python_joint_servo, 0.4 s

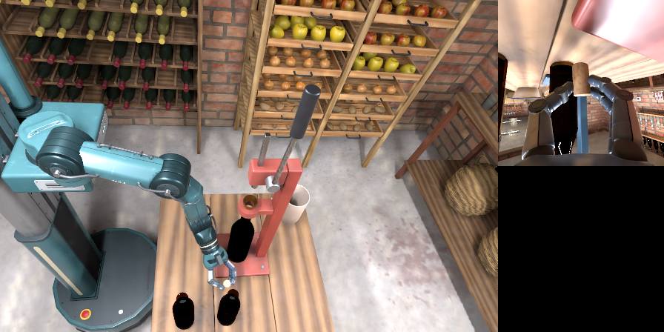R joints 53 -46 94 76 -120 43 79, 530 -297 62, 37 -64 -67, 86 50 0, 17, tips 0 -16 121, 10 16 123, -10 16 123. Torso joints 926. Camera 434 -616 1091, 17 60 -78, 99 -10 13
arm.servo_j([0.934, -0.805, 1.645, 1.331, -2.089, 0.745, 1.374])
arm.gripper.move(0.017)
arm.move_thumb(0.000, -0.016, 0.121)
arm.move_index(0.010, 0.016, 0.123)
arm.move_middle(-0.010, 0.016, 0.123)
torso.move(0.926)

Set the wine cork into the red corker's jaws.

arm.servo_j([0.934, -0.808, 1.632, 1.343, -2.082, 0.747, 1.372])
arm.gripper.move(0.002)
arm.move_thumb(0.000, -0.008, 0.118)
arm.move_index(0.010, 0.009, 0.121)
arm.move_middle(-0.010, 0.010, 0.121)
